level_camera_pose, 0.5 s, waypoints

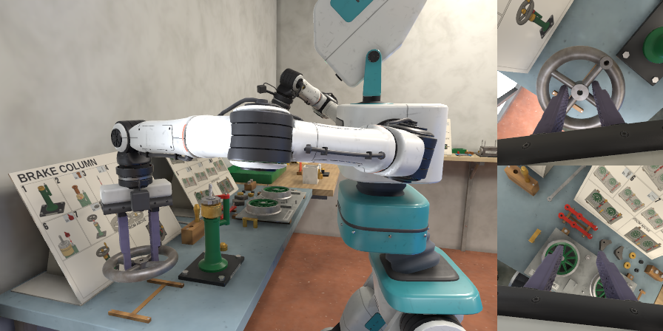R 36 159 1183, -41 91 11, -14 -18 97, 60. L -222 318 654, 0 100 0, 88 0 47, 42. Camera 1219, 0 18 98, 100 1 0
R509540546459591511486482597060 L444580413500600500588500547042

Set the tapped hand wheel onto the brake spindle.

L467536431500600500598500520032
